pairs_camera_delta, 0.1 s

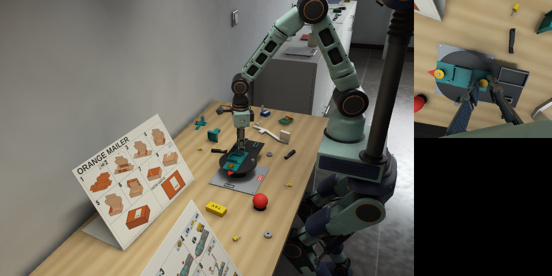R 137 43 1461, 5 86 50, -4 -50 86, 23. Base. Camera 865, -4 -86 -50

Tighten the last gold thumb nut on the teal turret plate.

position x=+2 y=+0 z=+0 rotation rx=+1.3 ry=+25.1 rz=+14.4 grip=-23 | base forward=+0 left=+0 turn_left=+0.0
